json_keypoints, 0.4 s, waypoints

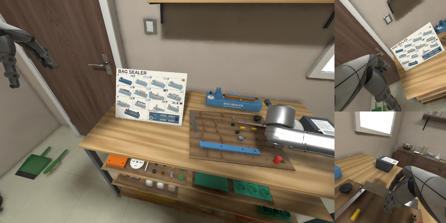R 587 -503 89, 37 -12 -92, -5 -99 11, 8, tips 17 32 124, 20 64 122, 7 48 68, -11 46 61. L 472 399 414, 0 0 -100, -100 0 0, 104, tips 9 10 133, 25 -112 135, 6 -113 135, -11 -113 131. Base. Camera 139 5 571, 76 5 -65, 6 -100 0
{"right": {"points": [542.8, -488.6, 199.8, 588.2, -489.4, 87.9, 586.8, -517.0, 91.0], "thumb": [16.5, 32.3, 123.7], "index": [19.5, 64.3, 122.4], "middle": [7.0, 48.4, 67.9], "ring": [-11.0, 45.9, 60.7]}, "left": {"points": [472.4, 399.0, 533.9, 410.3, 399.0, 414.0, 534.0, 399.1, 413.7], "thumb": [8.8, 10.0, 133.1], "index": [24.9, -112.4, 134.9], "middle": [6.5, -112.6, 135.3], "ring": [-11.3, -113.3, 131.3]}, "base": [0.0, 0.0, 0.000]}

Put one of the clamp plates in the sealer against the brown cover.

{"right": {"points": [543.2, -489.0, 217.4, 588.2, -493.8, 105.8, 587.2, -513.7, 108.0], "thumb": [18.5, 51.1, 116.3], "index": [20.8, 52.8, 117.9], "middle": [6.9, 48.4, 67.8], "ring": [-11.0, 46.4, 60.1]}, "left": {"points": [472.9, 398.9, 533.6, 410.9, 398.9, 413.7, 534.6, 398.9, 413.6]}, "base": [0.1, 0.1, -0.001]}
